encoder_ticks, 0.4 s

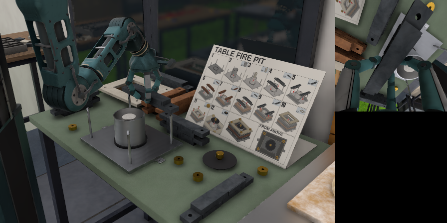R joints -58 -2 123 -10 -82 -166, 275 274 150, 0 0 -100, -75 -67 0, 41, tips 0 -34 152, 23 13 151, -23 13 151. Torso joints 833. Base. Camera 332 -779 603, 1 90 -44, 100 -2 -2
1389,2029,3447,1930,1110,158,41,0,-34,152,23,13,151,-23,13,151,833,0,0,2048

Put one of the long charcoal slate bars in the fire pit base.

1388,2019,3427,1929,1141,158,27,0,-18,146,20,2,148,-19,2,148,833,0,0,2048
